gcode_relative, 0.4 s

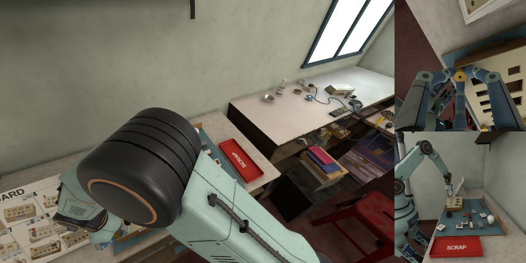R 285 399 80, 0 0 -100, 69 -73 0, 19, tips 0 -18 146, 15 9 146, -14 9 146. Base. Camera 50 180 732, 67 -26 -70, -36 -93 0

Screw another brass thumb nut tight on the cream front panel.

G91 G1 X-0.3 Y-0.2 Z-0.1 A0.2 B-0.2 C-46.3 S3.8
